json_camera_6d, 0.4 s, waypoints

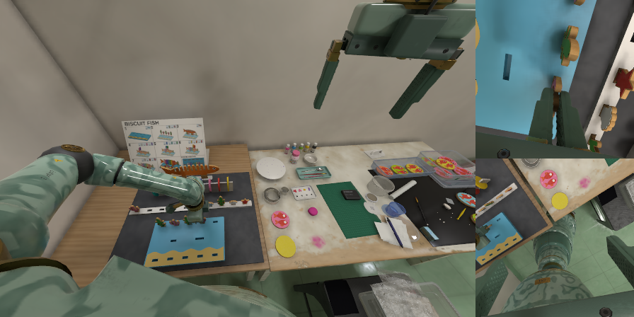R 200 -90 264, 0 70 71, 96 19 -18, 110. L -154 248 660, 0 70 71, -8 -71 70, 6. Base. Camera 720, 0 -70 -71
{"right": {"position": [0.200, -0.090, 0.264], "rotation": [0.263, -0.688, 0.677, 0.965, 0.188, -0.184], "gripper": 0.110}, "left": {"position": [-0.154, 0.248, 0.660], "rotation": [-0.996, 0.057, -0.062, -0.084, -0.711, 0.698], "gripper": 0.006}, "base": [0.000, 0.000, 0.000]}

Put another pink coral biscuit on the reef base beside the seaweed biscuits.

{"right": {"position": [0.199, -0.090, 0.264], "rotation": [0.263, -0.688, 0.677, 0.965, 0.188, -0.184], "gripper": 0.110}, "left": {"position": [-0.154, 0.252, 0.665], "rotation": [-0.997, 0.057, -0.061, -0.083, -0.712, 0.697], "gripper": 0.007}, "base": [0.000, 0.000, 0.000]}
